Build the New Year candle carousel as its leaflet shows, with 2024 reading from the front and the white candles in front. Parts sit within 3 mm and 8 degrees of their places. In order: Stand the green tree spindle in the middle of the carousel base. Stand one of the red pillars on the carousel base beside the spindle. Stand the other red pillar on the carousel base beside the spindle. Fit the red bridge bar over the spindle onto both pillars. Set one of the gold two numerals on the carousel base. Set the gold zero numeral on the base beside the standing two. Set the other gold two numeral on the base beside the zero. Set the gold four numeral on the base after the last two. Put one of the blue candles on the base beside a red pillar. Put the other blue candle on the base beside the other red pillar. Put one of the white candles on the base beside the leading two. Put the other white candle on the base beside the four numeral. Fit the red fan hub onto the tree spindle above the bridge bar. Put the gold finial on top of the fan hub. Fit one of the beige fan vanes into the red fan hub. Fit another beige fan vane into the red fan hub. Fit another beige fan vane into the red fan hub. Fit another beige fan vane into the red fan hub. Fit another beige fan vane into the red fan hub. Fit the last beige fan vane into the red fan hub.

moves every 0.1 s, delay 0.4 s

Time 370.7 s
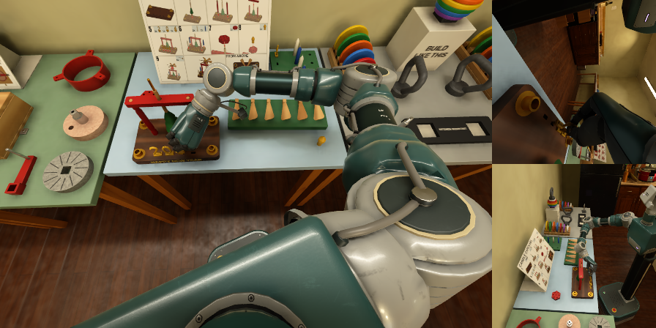C566 R453625325428569504489495401000t516541624i517550625m507544565r490542558l479541553e565583330

hold
Ri500496499
Rt501505498
Ri501495498m500500499
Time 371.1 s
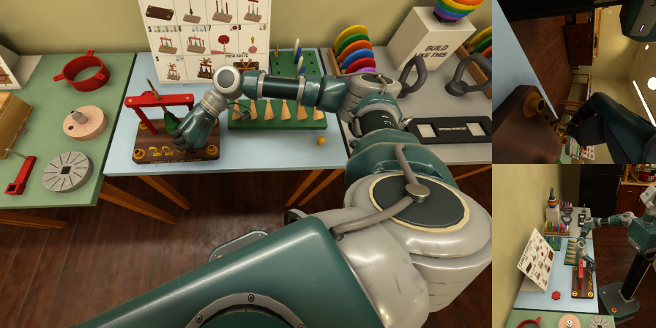C566 R454625326424565502490492401000t516543624i517551625m507544567r490542559l479541553e567586328

hold
Rt501506498
Ri500497499r500500499
Rt501508498
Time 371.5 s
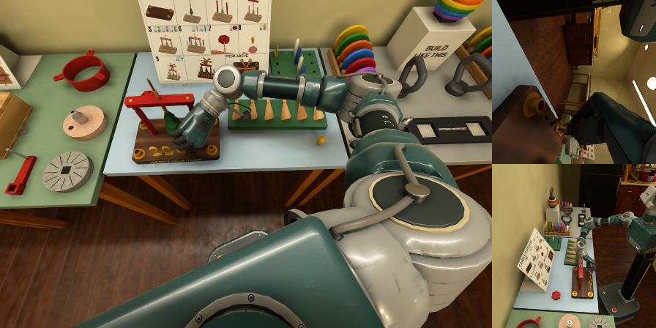C566 R454625326424565502490492401000t516542624i517550625m507544567r490542559l479541553e568586328

Rm500500499l500501499
hold
Rt501508497r500501499
hold
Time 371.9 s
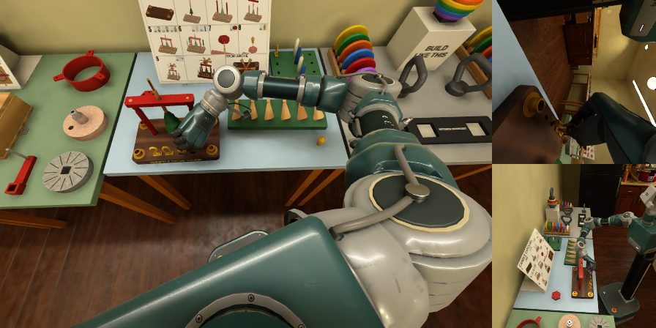C566 R454625326424565503490492401000t516541624i517549625m507544566r490542558l479540553e568586328

hold
hold
hold
hold
R499500499502502500500
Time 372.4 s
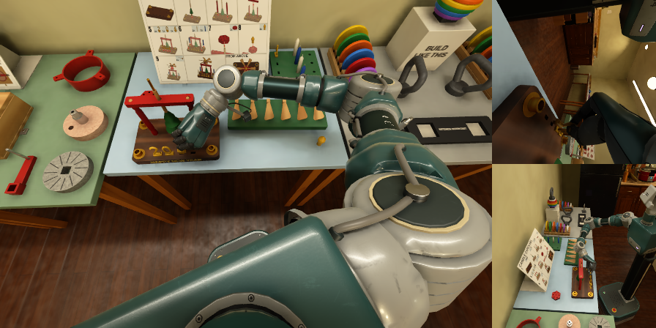C566 R454625326424565503490492401000t516542624i517549625m507544565r490543557l478541552e568586328

R499501498504504500500
R500501497505506501500
R500500497504506501500
R500500498
R499500499501501500500
hold
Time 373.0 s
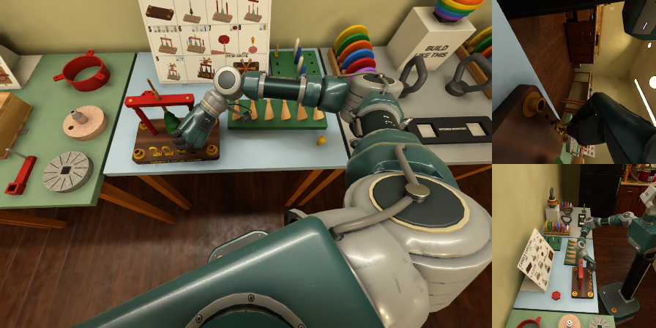C566 R454625326424564509485496401000t516542624i517549625m507544565r490543557l478541552e569585328

hold
hold
hold
hold
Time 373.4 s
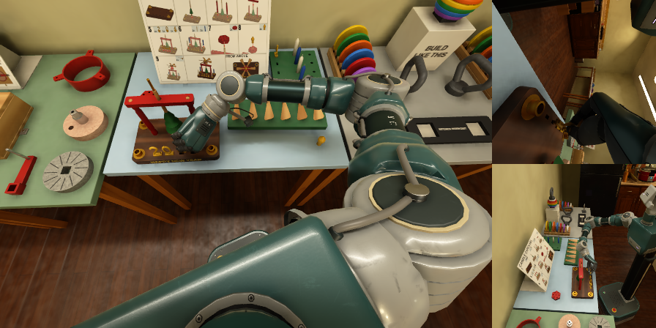C566 R454626326424564513482498402000t516542624i517549625m507544565r490543557l478541552e570585327

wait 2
R499501498500500499500e499497502
R499502498
R499502499
hold
R500501499
hold
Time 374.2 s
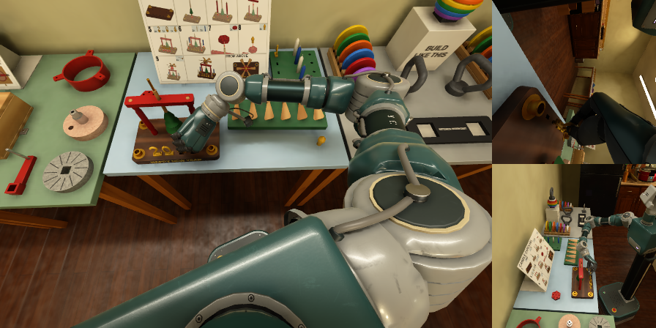C566 R454626326424564513482498402000t516542624i517549625m507544565r490543557l478541552e570584328

R501501498
R502501498
R501501499500500499500
R499501499500500497500
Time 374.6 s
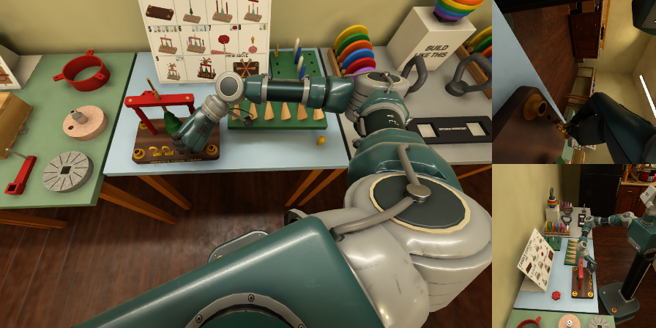C566 R454626326424564513482498402000t516542624i517549625m507544565r490543557l478541552e570584328

R497501499500500495500
R496501499500500493500
R496501499501500492500
R496502499501500493500
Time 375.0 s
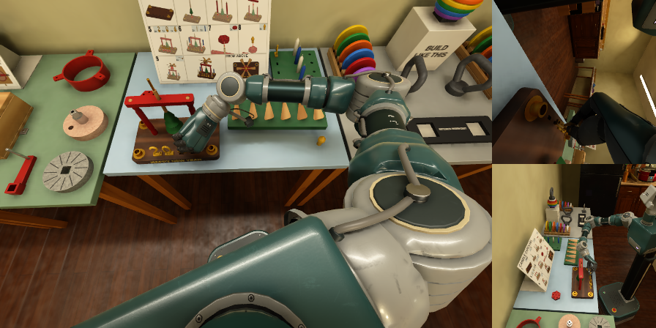C566 R454626326425565513482498402000t516542624i517549625m507544565r490543557l478541552e570584328

R497502498500500494500
hold
hold
hold
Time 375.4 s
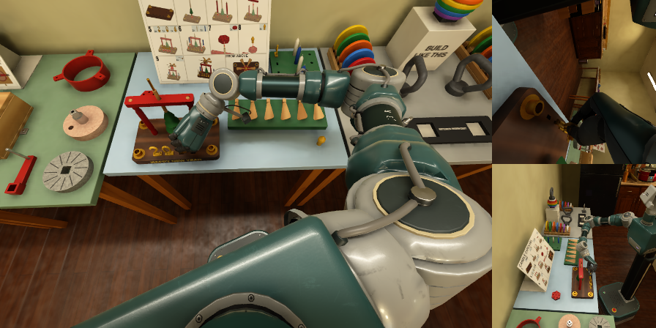C566 R453627326432572513482501402000t515543623i517549625m507544565r490543557l478541552e566581331

hold
hold
R500501499500500500500
R500499499500500501500
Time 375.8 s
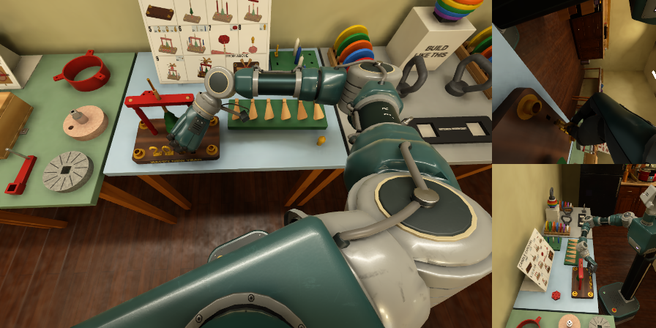C566 R453627326433573513482501402000t515543623i517549625m507544565r490543557l478541552e565581331

R500499498500500503500
R500500498500500504500
R500500498500500505500t501506498
R500500498500500505500
R500501498t500505499i501496499
hold
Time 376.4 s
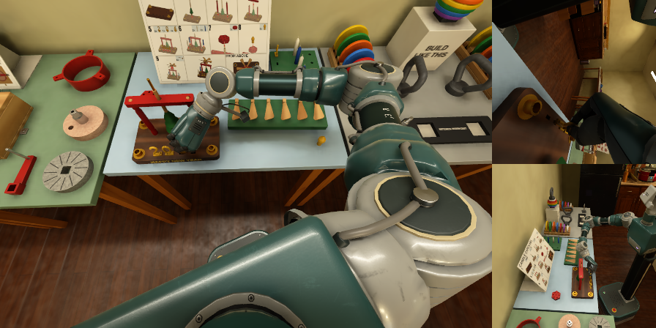C566 R453626325431571513482500402000t516542624i517549625m507544565r490543557l478541552e567582330

hold
Ri500497499r500500501
R500501499t500502499i500498499m500500501r500499501l500499501
Rm500500502r500499502l500499502
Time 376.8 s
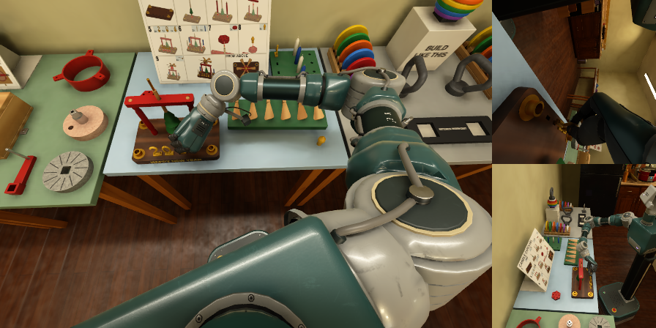C566 R453626325428568513482499402000t516543624i517549625m507544565r490543557l478541552e568583329

Rt501503499
Rm500500502
hold
Rt501507498l501500500
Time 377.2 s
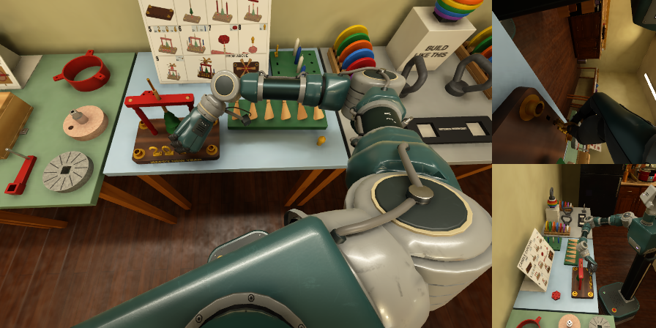C566 R453627325428568513482499402000t515541624i517548625m507544566r490542559l478541553e568583329

Ri500499500m500500499
Rt501507498i500498500r500500499l501500499
R499500499t501507498i500497499m500500498r500501498
R499498499t501508498i501494498m500500498l500501499
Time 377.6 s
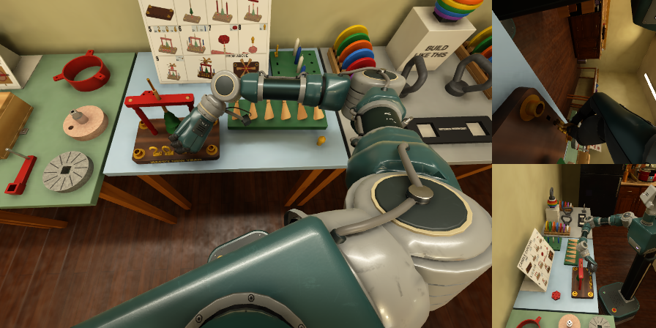C566 R453627325428568513482499402000t516542624i517548625m507544568r490541560l478541554e568583329

R499497499l500501499
R499497499500500503500t500505499i501495498
R499498500500500504500t500504499m500500501r500499501l500499501
R499500499500500503500i500497499m500500502
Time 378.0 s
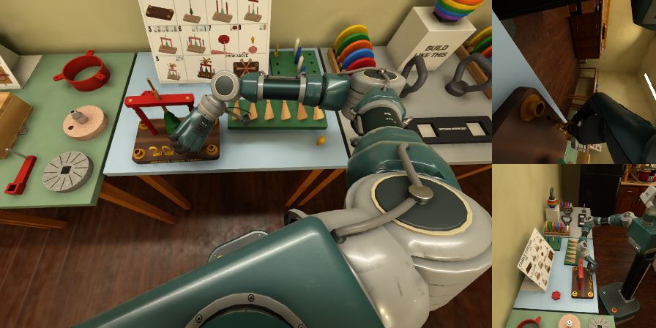C566 R453627325428568513482499402000t516544624i517550625m507544566r490542558l479541553e568583329

R499500499r500499502
Rm500500502l501500501
hold
hold
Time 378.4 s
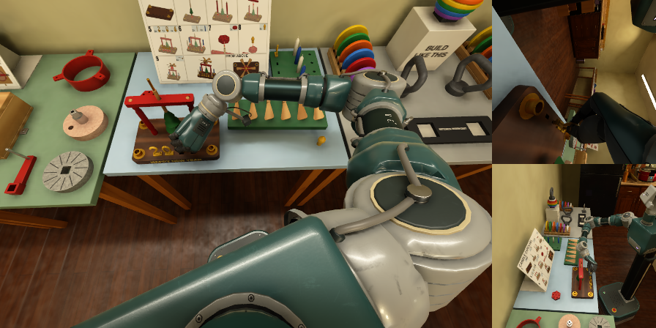C566 R453626325425565512482498402000t515542625i517549625m507544566r490541559l478540554e569584328

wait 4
R499501499
R499502499
R500503498
Re501498501
hold
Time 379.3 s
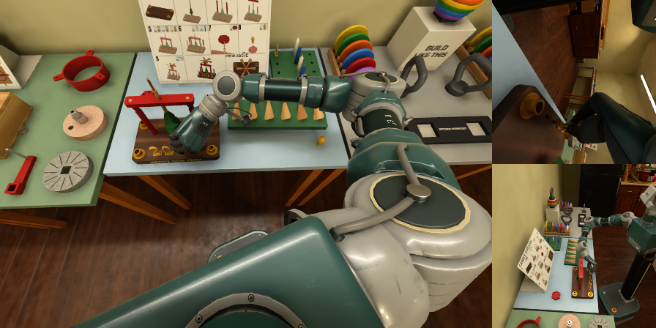C566 R453626326425565512482498402000t515543624i517549625m507544568r490541560l479540554e569585328

R499500499t502506498
R499500499
Rt502506498
hold
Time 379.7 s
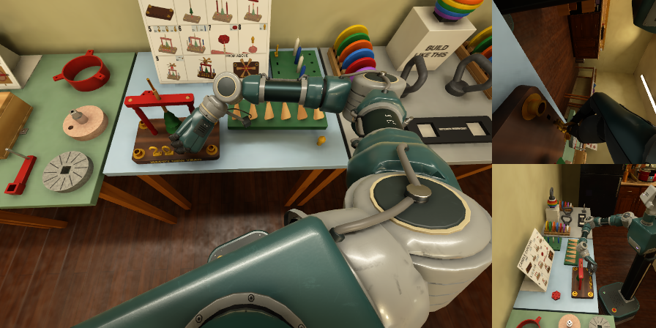C566 R453626325425565513482498402000t515543625i517550625m507544568r490541560l479540554e569584329

hold
R500500499499499500500
R501500500
R501500500499499499500
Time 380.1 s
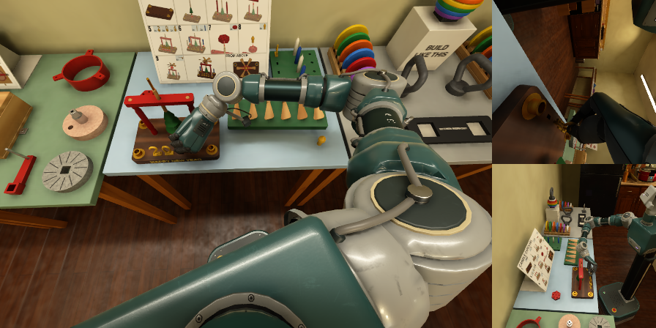C566 R453626326425565512482498402000t515542625i517550625m507544568r490541560l479540554e569584329

hold
R499500499500500498500
R498501499500500497500
R497501499500500495500
R496501498501500493500t501505498i501494498
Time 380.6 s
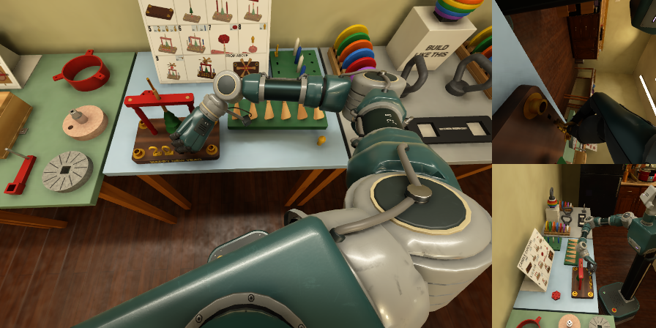C566 R453626326426566510483497401000t515542625i517551625m507544568r490541560l479540554e568584329

R496500498501500493500t501504499i501496499r500500501l500500501
R497500498500500495500m500499502r500500502l500499502
R498500499500500497500t501505499i500497499m500499503r500500502l500499502
Rt501506498i500496499
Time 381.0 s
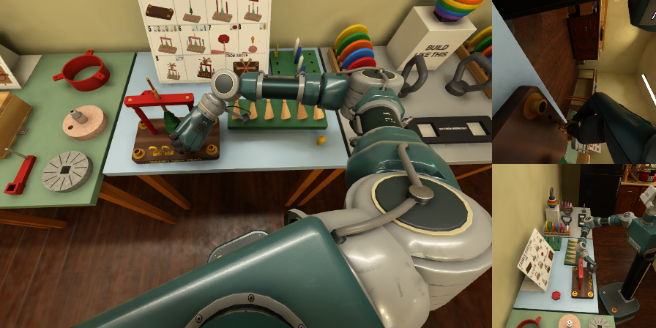C566 R453627326429570510483498401000t515541625i517551626m507544568r490541560l479540554e566582330

Rm500500501
R500499499t501507498i501495498
Rt501508498i501493498m500500498r500500499l500501499
Rt502509497i502491497m500500497r500500497l500501498
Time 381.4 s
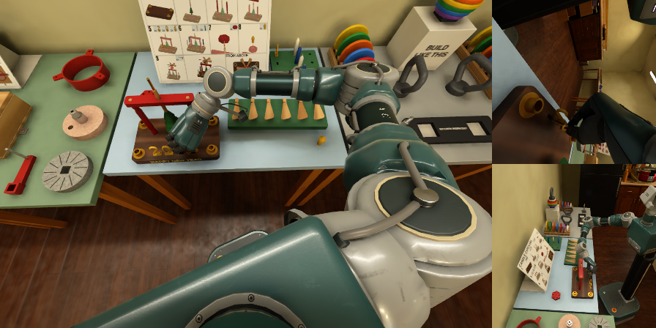C566 R452627326434574511483499401000t514540625i517551626m507543571r490541562l479539556e564581332

Rt501506498i501494498
Ri501495498r500500499
Rt501505498l501500500
hold
R499495499e500494500
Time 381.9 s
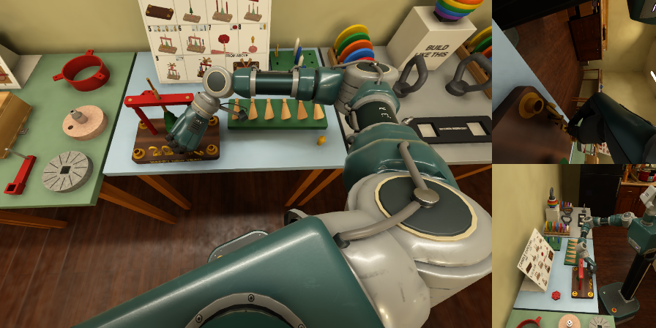C566 R452627326434574511483499401000t514541625i517552626m507543568r490541560l478540555e564581332

R499488499e500487500
R499481499t501504499e500480500
R500476498i501495499e501477500
R500470498i501496499e501475500
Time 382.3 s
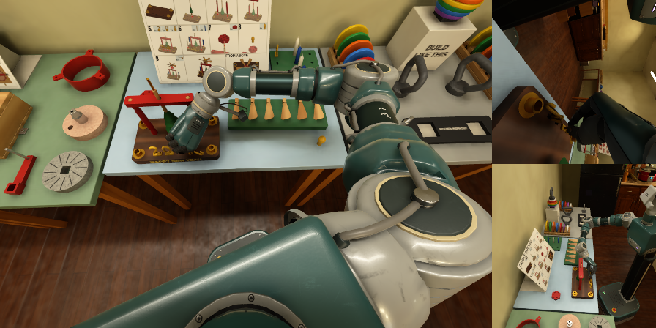C566 R452627326434574511483499401000t514541624i517552626m507543568r490541560l479540555e564581332

R500471499t501504498e501476500
R499476499e500477500
R499478499t501502499i500500499m500500501r500500501l500500501e500478500
R499479498t501503499i500499500m500500502r500500502l500499502e500479500
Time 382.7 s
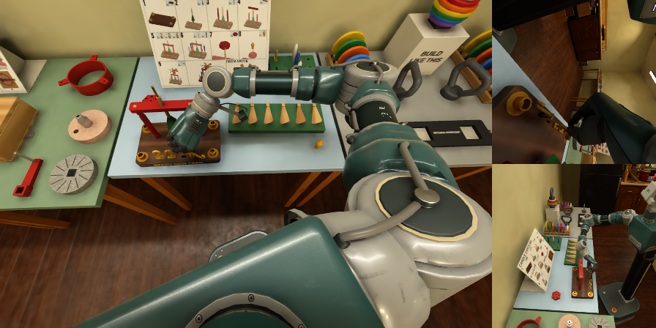C566 R452627326434574511483499401000t514541624i517552626m507543568r490541560l479540555e564579332

R500479498i500500499m500500503e501480500
R500481498t501505498i500499499r500500502e501481499
R500479499t501505498i501497499m500501500r499500500e500480499
R499481499i500497499m500501498l500500499e500479499
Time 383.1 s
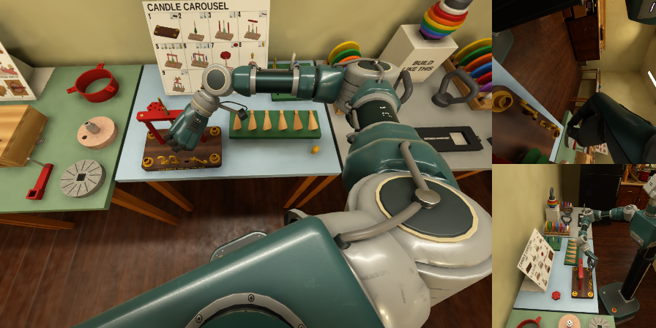C566 R452626326434574511483499401000t514539624i518550625m507543569r490541561l479540556e564580332

R499486499r500500498l500501499e499482499
R499494498
Rl501500499
hold
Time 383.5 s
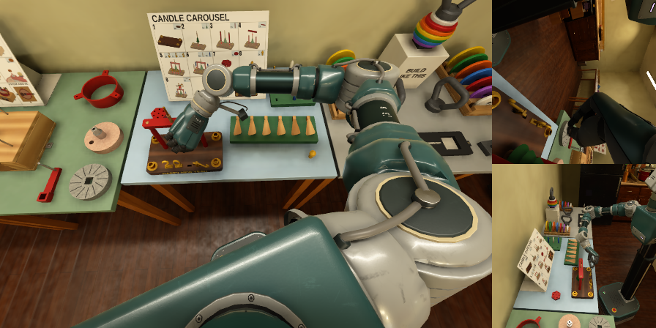C566 R452626326434574511483499401000t514541623i518552626m507544570r490541562l479539556e564581332

hold
Ri501497499m500500499
R500499499500501500500
R500499498500505498500t500499500i500501500m500499501r500500501l500500501
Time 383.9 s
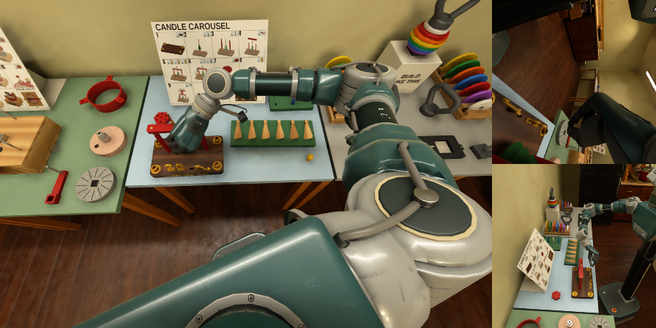C566 R452628326434574511483499401000t514541623i517552625m507544569r490541561l479540555e564581332

R501499497499510495500t500493500i499508501m500499504r500500502l500500502
R502499496498518491500t500489501i499512501m500500506r499500504l500498503
R503498496496526488500i498510500l500499503
R504498496494532486500r500500502
R504498496491534486500i499501500r500500502
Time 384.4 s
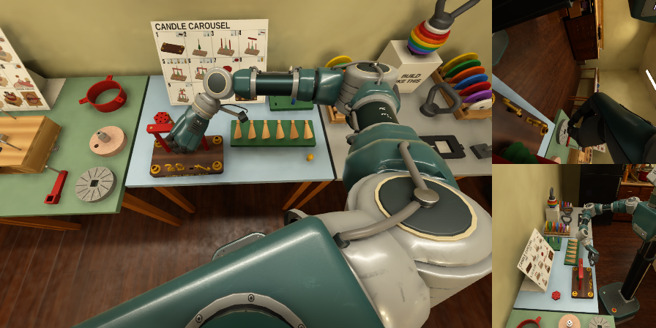C566 R453628325437576515476499403000t514539623i517554626m507543570r490541562l479540556e565580332

R504499497489534487500t501500500l500500501
R504499498488535489500
R504499498487535490500
R504498498486536492500e498500501
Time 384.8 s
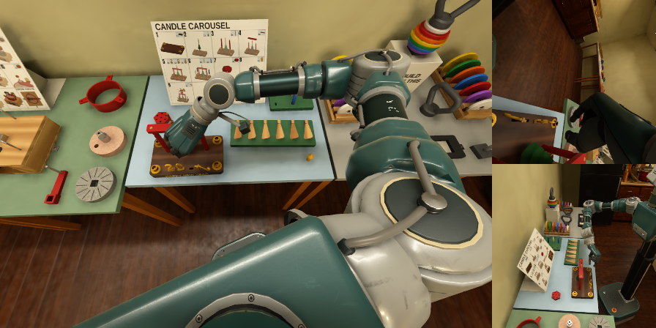C566 R455628325461587529439499421009t514530624i516564626m507544574r490541565l478539559e566573334

R505499499484536493500t500501500e500505499
R505498500484536495500e503506498
R506499500483535498500
R506499500483535500500
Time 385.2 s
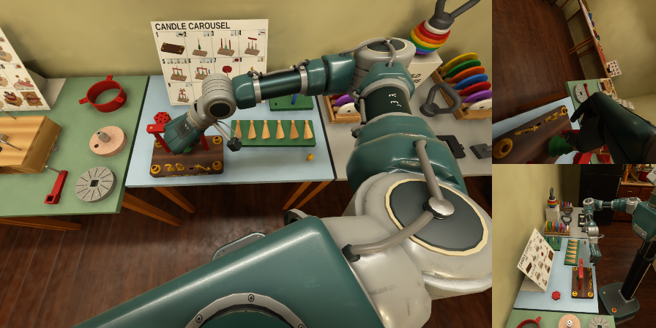C566 R458628325484595526411498454009t515530624i516564626m507544574r490541566l478539560e565571334

R507500500484535502500
R508500500484535503500
R508500499484535505500
R509500499485536507500
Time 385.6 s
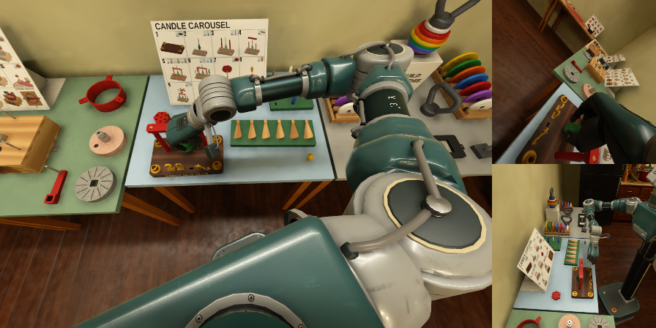C566 R461627325498600504400497509008t515531624i516564626m507544574r490541566l478539560e567575333

R509500499487536510500
R509501498488535511500
R509502497489535512500e517518482
R509506497491535514500e515521480
